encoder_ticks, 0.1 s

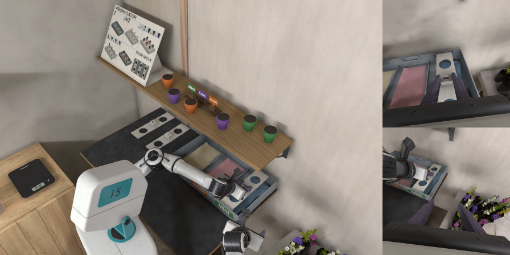R joints 140 70 -102 116 -78 73 28, 483 -251 1058, 65 28 -71, 38 -92 0, 77. L joints 111 -2 -99 69 -116 80 83, 658 -37 963, 76 11 -64, 14 -99 0, 36. Torso joints 193. Base. Camera -77 -660 2153, 43 61 -66, 82 -57 -1
3646,2840,888,3372,1157,2880,2367,77,3312,2022,925,2830,725,2956,2988,36,193,0,0,2048

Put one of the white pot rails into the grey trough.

3646,2840,888,3372,1157,2880,2367,77,3309,2022,923,2833,722,2955,2992,0,193,0,0,2048
